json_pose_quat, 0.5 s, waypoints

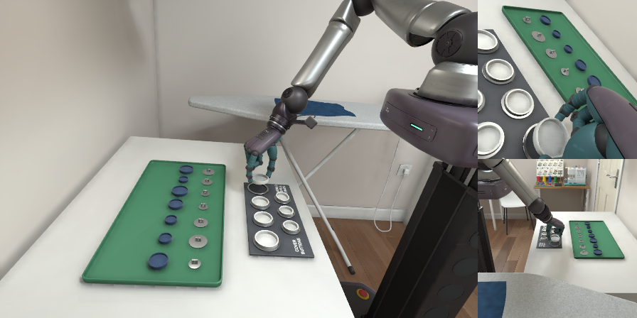R 416 -101 54, -5 7 -100, 84 54 0, 31, tips 15 16 124, 15 78 126, 6 45 63, -10 43 56, -22 42 51. Camera 492 576 433, -2 -90 -44, -100 -2 8
{"arm": {"position": [0.416, -0.101, 0.054], "rotation": [0.038, -0.480, -0.876, -0.020], "gripper": 0.031, "thumb": [0.015, 0.016, 0.124], "index": [0.015, 0.078, 0.126], "middle": [0.006, 0.045, 0.063], "ring": [-0.010, 0.043, 0.056], "little": [-0.022, 0.042, 0.051]}}

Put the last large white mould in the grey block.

{"arm": {"position": [0.416, -0.102, 0.025], "rotation": [0.036, -0.480, -0.876, -0.019], "gripper": 0.015, "thumb": [0.016, 0.024, 0.123], "index": [0.016, 0.069, 0.125], "middle": [0.006, 0.044, 0.063], "little": [-0.021, 0.041, 0.052]}}
